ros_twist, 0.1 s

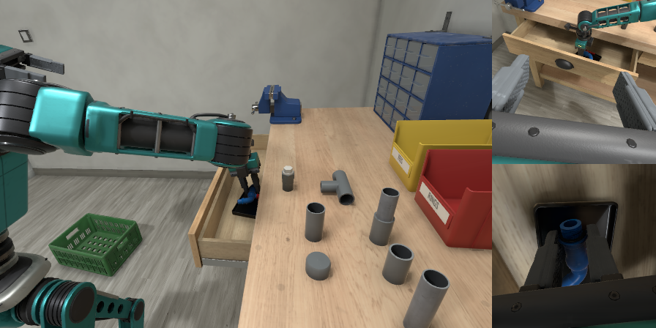R 445 -489 40, 3 -21 -98, -1 -98 21, 29. L 335 -10 452, 31 -88 -37, -95 -28 -12, 94. Camera -265 -601 536, 86 15 -48, 14 -99 -6

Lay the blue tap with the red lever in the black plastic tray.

right_twist: {linear: {x: -0.002, y: -0.007, z: -0.039}, angular: {x: 0.00, y: 0.00, z: 0.00}}
right_gripper: {position: 0.000}
left_twist: {linear: {x: 0.000, y: 0.000, z: 0.000}, angular: {x: 0.00, y: 0.00, z: 0.00}}
left_gripper: {position: 0.094}
